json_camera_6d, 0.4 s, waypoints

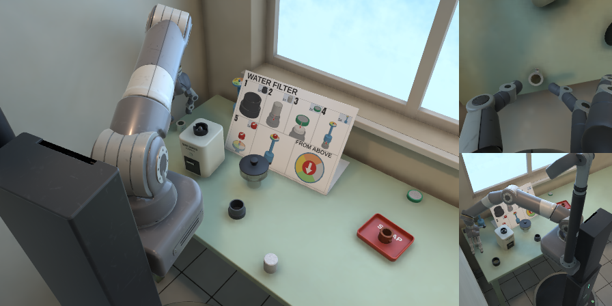R -194 -156 1528, 4 74 67, -84 39 -38, 51, tips 0 -38 176, 30 123 159, 0 36 178, -30 125 157. Base. Camera 993, -4 -74 -68
{"arm": {"position": [-0.194, -0.156, 1.528], "rotation": [0.545, 0.550, -0.633, -0.838, 0.389, -0.383], "gripper": 0.051, "thumb": [0.000, -0.038, 0.176], "index": [0.030, 0.123, 0.159], "middle": [0.000, 0.036, 0.178], "ring": [-0.030, 0.125, 0.157]}, "base": [0.000, 0.000, 0.000]}

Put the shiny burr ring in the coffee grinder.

{"arm": {"position": [-0.193, -0.124, 1.557], "rotation": [0.545, 0.549, -0.633, -0.838, 0.389, -0.383], "gripper": 0.051, "thumb": [0.000, -0.038, 0.176], "index": [0.030, 0.125, 0.156], "middle": [0.000, 0.036, 0.178], "ring": [-0.030, 0.125, 0.157]}, "base": [0.000, 0.000, 0.000]}
